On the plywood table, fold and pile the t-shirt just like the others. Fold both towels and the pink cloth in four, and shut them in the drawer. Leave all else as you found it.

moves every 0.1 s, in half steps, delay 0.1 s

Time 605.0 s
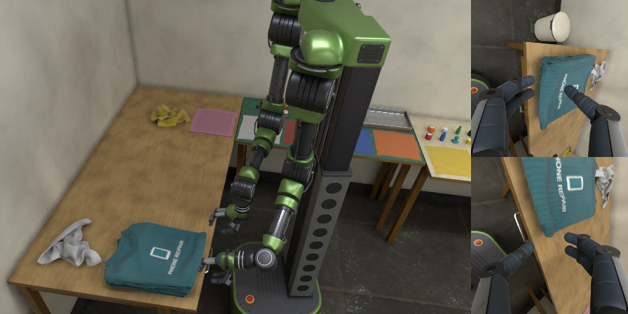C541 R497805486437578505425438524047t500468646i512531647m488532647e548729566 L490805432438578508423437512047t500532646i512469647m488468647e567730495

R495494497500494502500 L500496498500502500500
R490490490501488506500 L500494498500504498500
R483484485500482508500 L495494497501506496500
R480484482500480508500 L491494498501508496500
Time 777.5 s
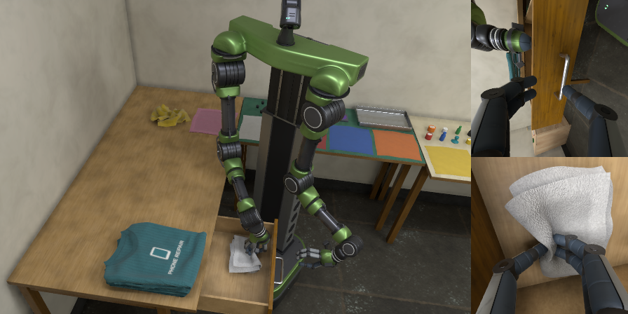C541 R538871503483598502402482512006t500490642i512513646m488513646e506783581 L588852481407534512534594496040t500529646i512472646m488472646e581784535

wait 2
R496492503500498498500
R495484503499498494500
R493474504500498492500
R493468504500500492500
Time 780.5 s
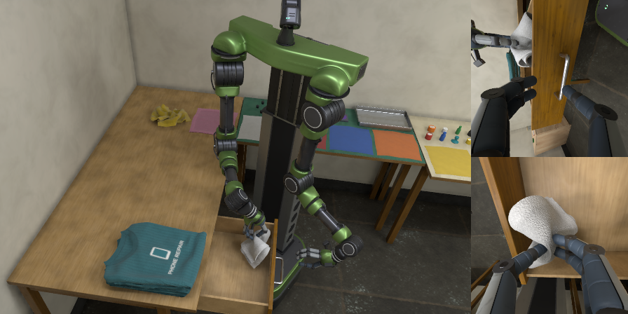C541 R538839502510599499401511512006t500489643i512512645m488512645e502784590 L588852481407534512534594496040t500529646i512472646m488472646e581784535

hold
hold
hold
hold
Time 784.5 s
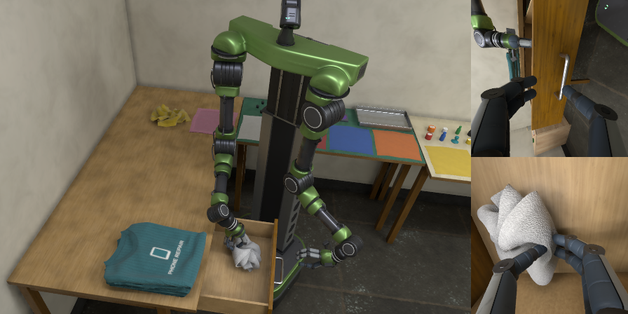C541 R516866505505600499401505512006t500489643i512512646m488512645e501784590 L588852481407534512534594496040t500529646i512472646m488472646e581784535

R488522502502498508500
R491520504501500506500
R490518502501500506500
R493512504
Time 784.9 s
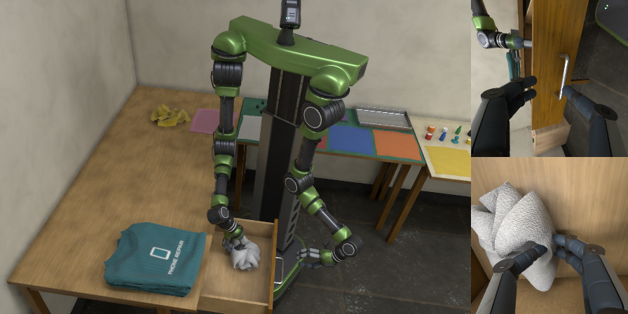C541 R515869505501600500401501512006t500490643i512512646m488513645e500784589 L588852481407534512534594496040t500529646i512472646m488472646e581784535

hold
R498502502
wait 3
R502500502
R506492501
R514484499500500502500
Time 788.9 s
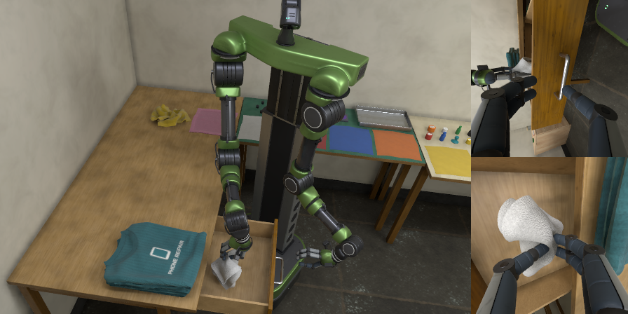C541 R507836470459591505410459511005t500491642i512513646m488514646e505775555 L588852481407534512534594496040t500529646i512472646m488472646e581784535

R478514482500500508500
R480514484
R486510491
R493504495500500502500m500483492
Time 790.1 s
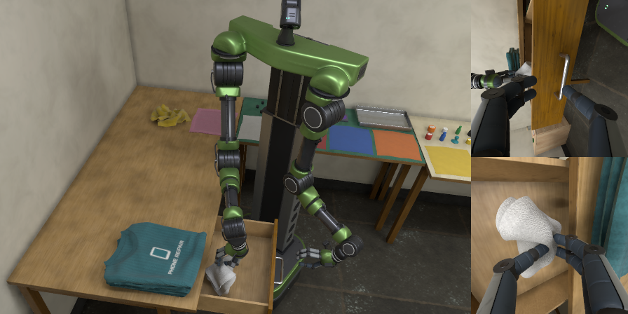C541 R503839466455589506411455511005t500491642i512513646m488514646e505773551 L588852481407534512534594496040t500529646i512472646m488472646e581784535

hold
hold
hold
hold
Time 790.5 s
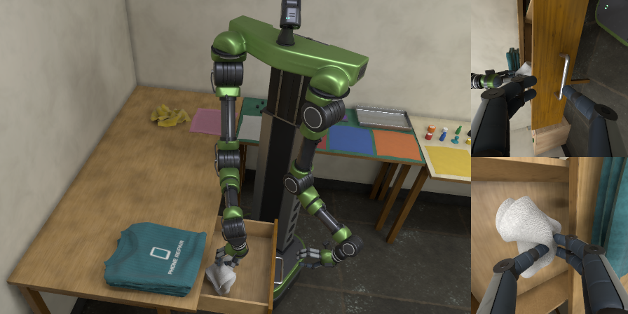C541 R503839466455589506411455511005t500491642i512513646m488514646e505773551 L588852481407534512534594496040t500529646i512472646m488472646e581784535

hold
hold
hold
R501506506
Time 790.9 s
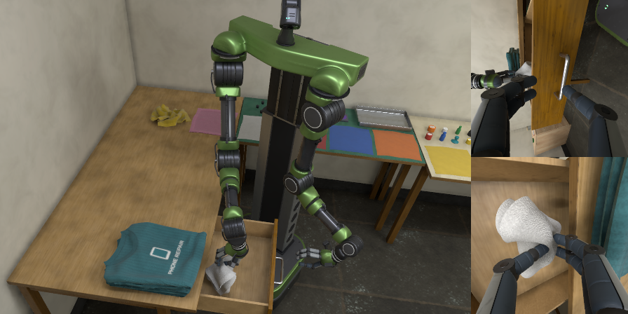C541 R503839466455589506411455511005t500491642i512513646m488514646e505773551 L588852481407534512534594496040t500529646i512472646m488472646e581784535

R506514507
R508522511
R510524510
R513524512
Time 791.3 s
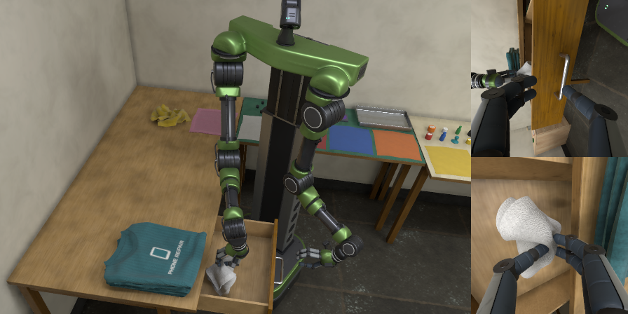C541 R504842467455589506411455511005t500491642i512513646m488514646e505773551 L588852481407534512534594496040t500529646i512472646m488472646e581784535

R513522512
R515522515
R517522515
R522522518
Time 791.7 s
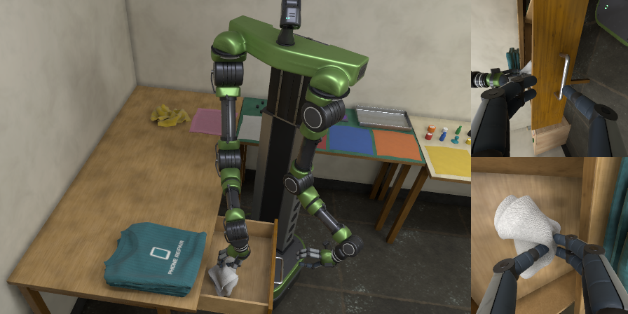C541 R506846469455589506412455511005t500491642i512513646m488514646e506773552 L588852481407534512534594496040t500529646i512472646m488472646e581784535

R522522520
R525520522500500498500
R527520521
R528520519
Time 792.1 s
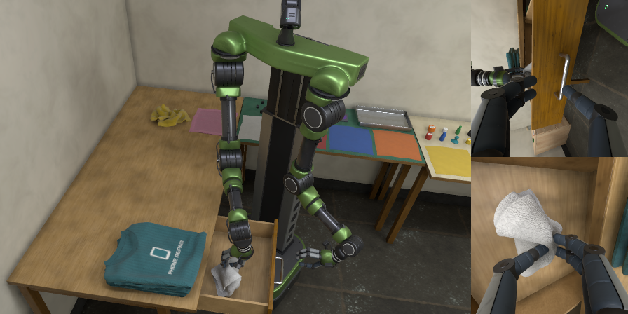C541 R509849471455589506411455511005t500491642i512513646m488514646e507774554 L588852481407534512534594496040t500529646i512472646m488472646e581784535

R529520514500498498500
R529520512499498496500
R530520508
R532520506499500494500
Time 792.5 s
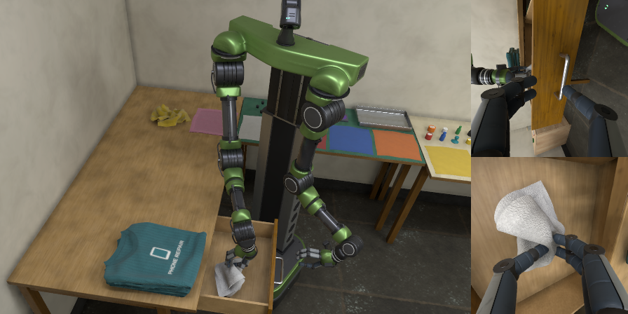C541 R515853474457590505411456511005t500491642i512513646m488514646e508775555 L588852481407534512534594496040t500529646i512472646m488472646e581784535

R533520503499500494500
R533518501498500492500
R533518501
R533518500499500494500
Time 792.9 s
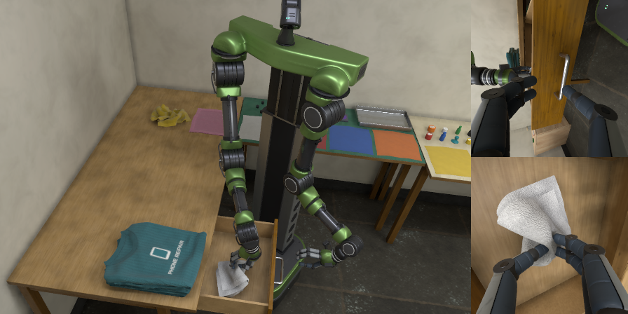C541 R520856474460591505409459511005t500491642i512513646m488514646e510774554 L588852481407534512534594496040t500529646i512472646m488472646e581784535

R533520500498500492500
R533522500498500490500
R531522500498500490500
R530522498498500488500
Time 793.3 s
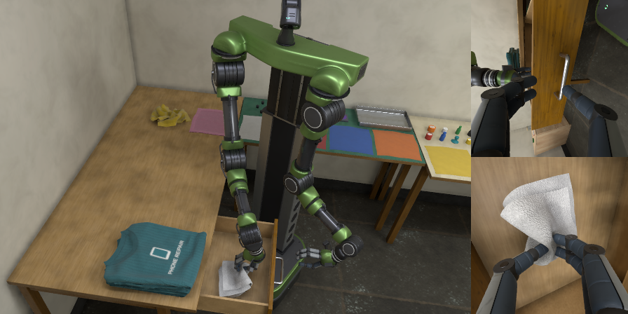C541 R525860474463593504408463511005t500491642i512513646m488513646e511773552 L588852481407534512534594496040t500529646i512472646m488472646e581784535

R528520498498500488500
R526522499498500488500
R522522500498500488500
R518524500500500488500
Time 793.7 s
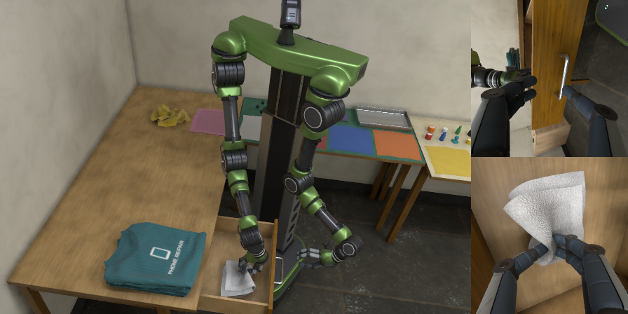C541 R530864473469595504406469512005t500491642i512513646m488513646e512772550 L588852481407534512534594496040t500529646i512472646m488472646e581784535

R515524501499500486500
R512526500499500486500
R508526500497498486500
R506526501497498486500
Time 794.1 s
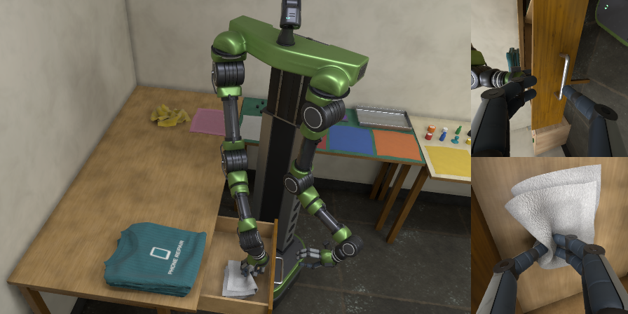C541 R533868473476597503404476512005t500490642i512513646m488513646e512770548 L588852481407534512534594496040t500529646i512472646m488472646e581784535

R505524503498500488500
R503518504498500490500
hold
hold
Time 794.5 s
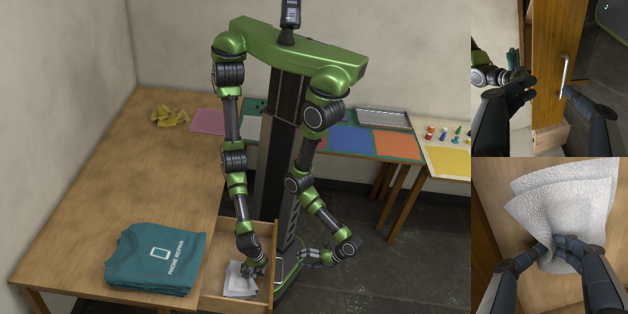C541 R534871472482598502402482512006t500490642i512513646m488513646e511769546 L588852481407534512534594496040t500529646i512472646m488472646e581784535

hold
hold
R495504505 L500488500500500498500
R491504506500500502500 L498476500499500496500
R485504505 L498464500499500494500
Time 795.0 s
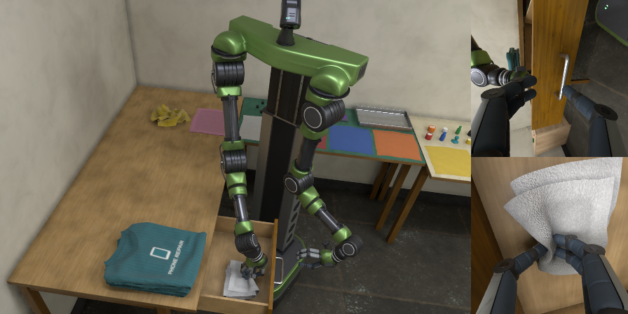C541 R534871472483599502402483512005t500490642i512513646m488513645e511769546 L588851481407535512534594496040t500529646i512472646m488472646e581784536

R481504506501500504500 L498460500499500494500
R475502507m500484493 L498458498499500494500
R473502506501500504500 L497458495498500492500t500501500i500499500m500499500
R471502506501500504500 L495458495498500492500
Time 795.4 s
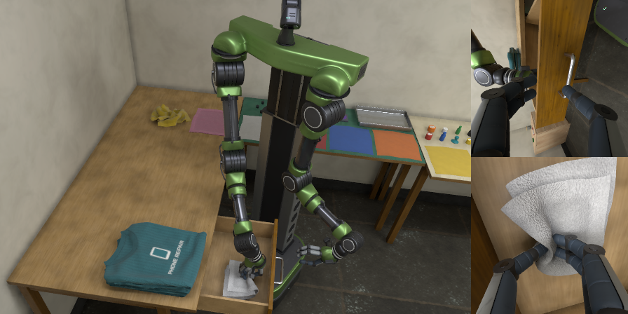C541 R531871472481598502403481512005t500490642i512513646m488513646e510770547 L588845480408538511538592495040t500529646i512472646m488472646e579783539

R471502506501500506500 L493458493498500492500
R469502506 L492458491498500492500
R469502506501500506500 L492458489498500492500
R471500506 L492460489498500492500
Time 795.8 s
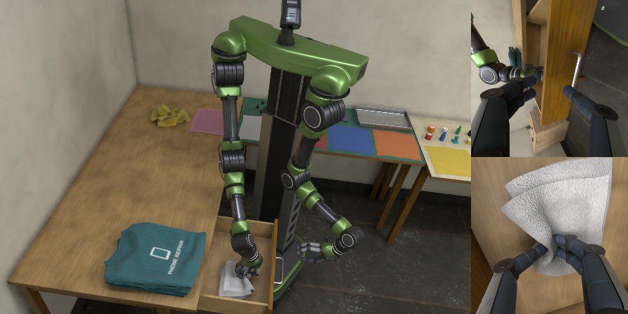C541 R527871473479598503403479512005t500490642i512513646m488513646e509771548 L587839479410543511542590495041t500530646i512472646m488471647e578783541

R475500505501500504500 L490464490498500492500
R477500507501500504500 L489466488500500492500
R481502506i500483493 L489468486498500492500t500501500i500499500m500499500
R485502505t500511495i500488495m500489495 L489472484498500490500
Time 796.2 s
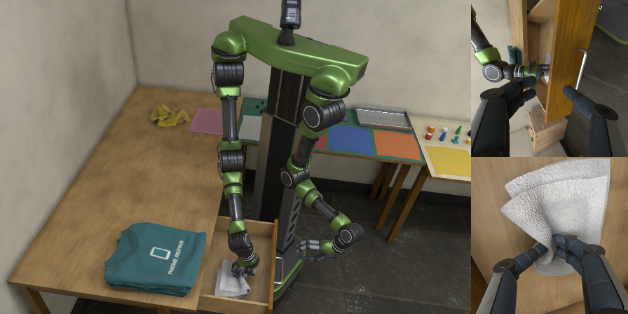C541 R523871473477597503403477512005t500490642i512513646m488513646e507771549 L585833477412547511547588495041t500530646i512471646m488471647e578782543

R489500504500500500500t500499500i500499499m500499499 L489474484498500490500
R491500504500500498500t500490503i500506501m500506501 L485476485498500488500
R491500504499500496500t500490503i500507501m500506501 L482478481498500488500i500499500m500499500
R491498504499500494500t500488503i500510501m500508501 L480480480500500488500
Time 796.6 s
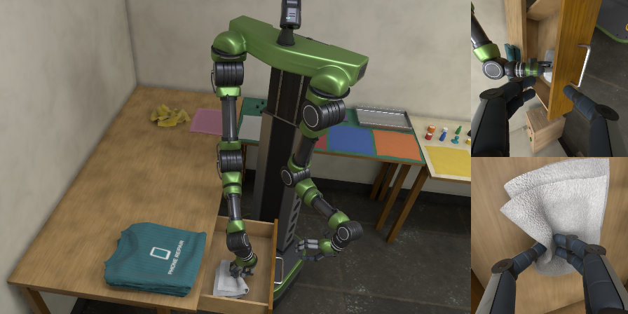C541 R521871473478597503403477512015t500484644i512516646m488517646e507772549 L583829474416552510552585493043t500531646i512471646m488471647e579782544

Rt500491501m500507500 L477480478500500488500
R493498504499500494500t500492500i500510500m500509500 L475482477498500488500
R493498504t500497500i500509500m500508500 L472484475498500488500t500501500
R493498504499500494500i500509499m500508500 L472486475498500490500
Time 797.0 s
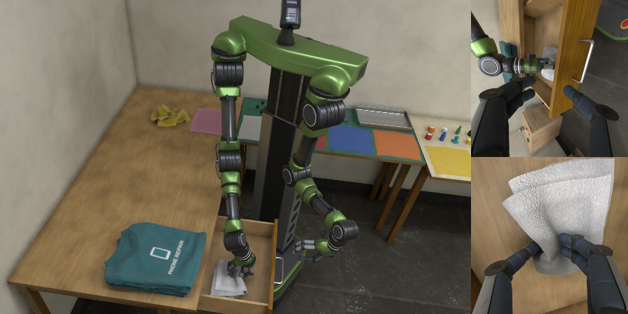C541 R520871473481598502403480512035t500473646i512525646m488525646e506772550 L580826470419558510558581493044t500531646i512470647m488470647e581782545

R493498504499500494500t500498500i500509500m500508500 L472486475498500490500
R493498504499500494500i500507500 L472488475498500490500
R495498503499500494500t500496499i500507500m500506500 L471492475498500490500t500501500i500499500m500499500
R495498503 L471494475498500490500
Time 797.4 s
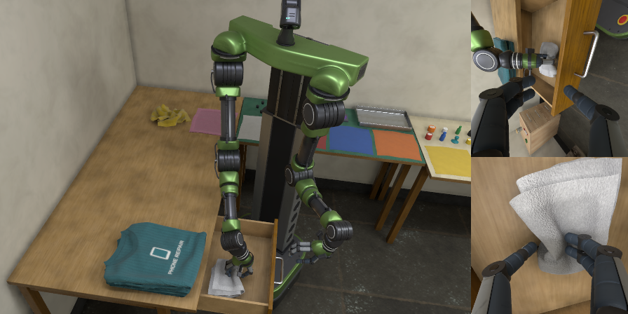C541 R519871474484599502402483512045t500471646i512533646m488533646e504773551 L575825465423563510563578492044t500531646i512470647m488470647e584783544

R494496501499500494500t500498500m500502500 L473496477498500490500
R500494502i500501500 L471496479500500492500
R506490501499500494500i500499501m500499501 L469496480500500492500
R515486503499500494500i500498501m500498501 L465498480502500491500
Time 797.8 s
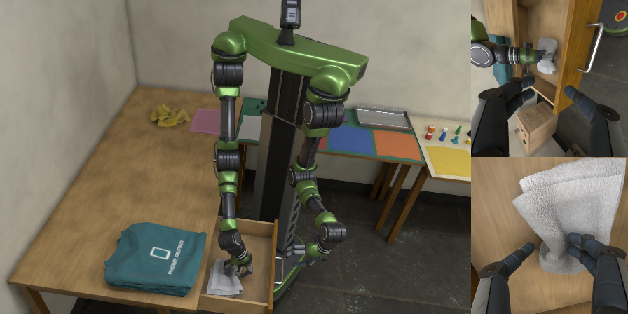C541 R519870474486599502402486512051t500468646i512536646m488536646e504773552 L571824461427567510567574492046t500532646i512469647m488469647e586783541

R519482502498500492500i500496501m500497501 L462500481502500491500
R520478506500500490500i500496500m500496500 L460502482502500491500
R518476507498500490500i500496500 L457504480502500489500
R514472509495500495500 L457504480502500489500
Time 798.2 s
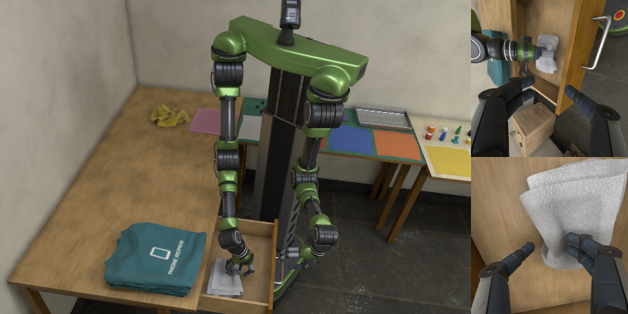C541 R522868474491600501401491512048t500468646i512533647m488533647e504775554 L565825458430571511570571493046t500532646i512469647m488469647e588784538

R513470512490500500500 L456506482502500489500
R510464520487500505500 L456506482502500489500
R509460525485500507500 L454508485504500489500
R510460529486500509500 L454510487504500489500
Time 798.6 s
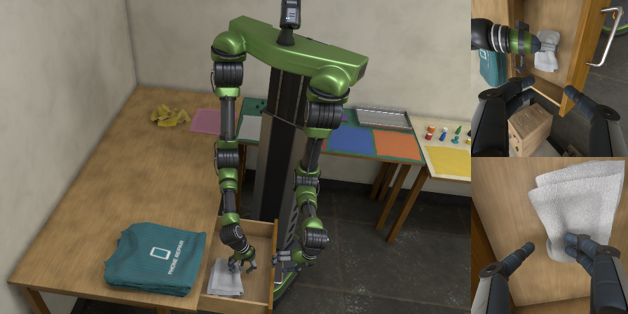C541 R524863476491599496401491513046t500468646i512531647m488531647e504778563 L558826454435575512575566494046t500532646i512469647m488469647e588784534

R510462531486500509500 L453510487503500487500
R511468533484500509500 L453512491503500487500
R509474533484500509500 L454512493502500487500
R509480533483502507500 L453514497502502489500
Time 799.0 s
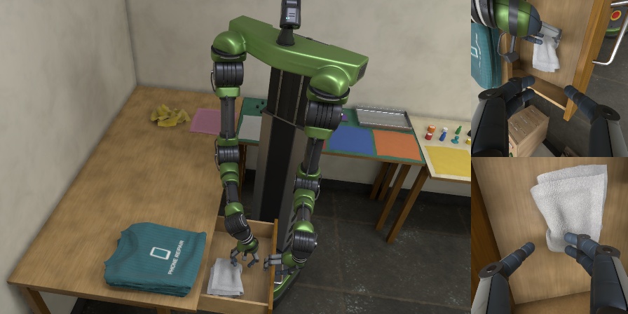C541 R525857480486598487402487514046t500468646i512531647m488531647e504782575 L550828452440579514579561495046t500532646i512469647m488469647e588784529

R511484533483502507500 L451516498502502489500
R511488533483502507500 L449520500502502489500
R511490533483502507500 L449522502502500489500
R510492531483502507500 L449526502502500489500
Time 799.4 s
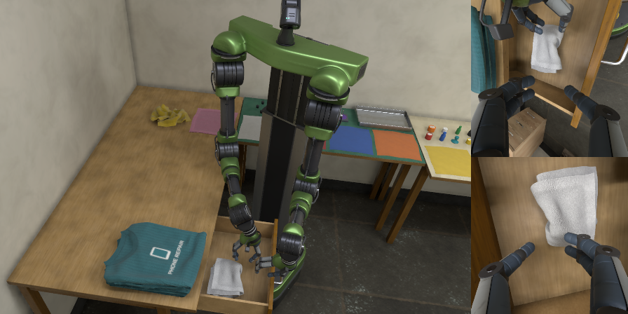C541 R527855485481596479403484516046t500468646i512531647m488531647e503783584 L543831452445582515583556495046t500532646i512469647m488469647e587784525

R510494531483502507500 L451528502502500489500
R509494527485500507500 L451530502502502489500
R507496525487500505500 L456532503502502489500
R507496523489500504500 L460534504502502489500
